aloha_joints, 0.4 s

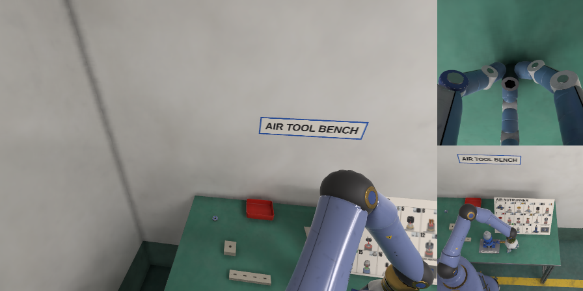R joints 45 48 -43 113 52 40 -71, 143 -415 20, 0 0 -100, 65 -76 0, 13, tips 0 -14 147, 13 7 147, -13 7 146. Torso joints 540. Base. Camera 27 125 789, 83 -25 -50, -28 -96 0
[0.781, 0.839, -0.747, 1.979, 0.906, 0.696, -1.242, 0.09, 0.000, -0.014, 0.147, 0.013, 0.007, 0.147, -0.013, 0.007, 0.146, 0.540, 0.000, 0.000, 0.000]

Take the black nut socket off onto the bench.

[0.778, 0.835, -0.748, 1.983, 0.904, 0.695, -1.242, 0.10, 0.000, -0.015, 0.147, 0.014, 0.007, 0.147, -0.014, 0.008, 0.147, 0.540, 0.000, 0.000, 0.000]
